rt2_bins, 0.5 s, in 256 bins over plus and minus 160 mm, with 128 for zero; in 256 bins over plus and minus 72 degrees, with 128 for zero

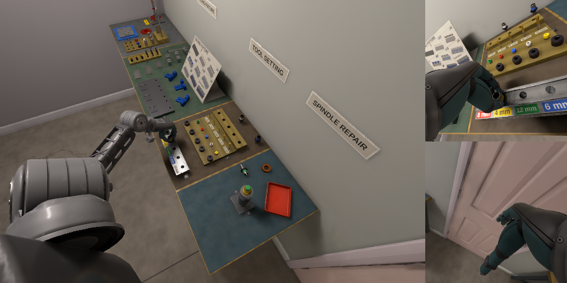R 344 -400 484, 0 0 -100, 100 0 0, 96, tips 15 -12 123, 21 106 124, 4 106 125, -13 107 122. L 247 614 53, 0 0 -100, -94 -33 0, 12, tips 15 -32 124, 23 -59 126, 6 -58 125, -10 -43 56. Base. Head 63 56. Camera 192 64 784, 25 50 -83, 89 -45 0

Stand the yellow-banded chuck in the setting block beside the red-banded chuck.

0 128 128 128 128 128 128 0 128 128 128 128 128 128 128 128 128 128 128 128 137 128 146 128 128 131 173 126 143 130 129 113 131 128 120 127 128 128 131 128 128 128 128 128
